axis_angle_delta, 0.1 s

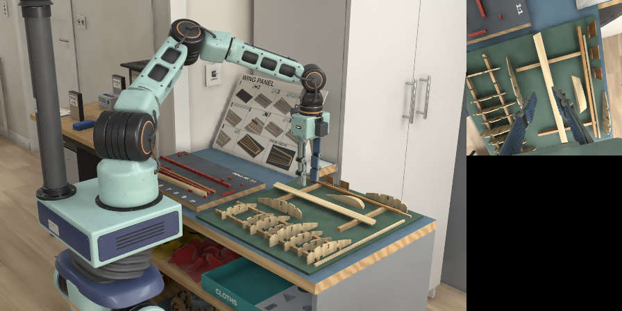R 590 -31 99, 0 0 -100, 100 1 0, 40. Base. Camera -592 -1081 701, 62 72 -33, 76 -65 -1

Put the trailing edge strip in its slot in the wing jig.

position: 1.6 -3.1 -1.3; rotation: -0.26 -0.90 -0.34 0.5
base: 0.0 0.0 0.0
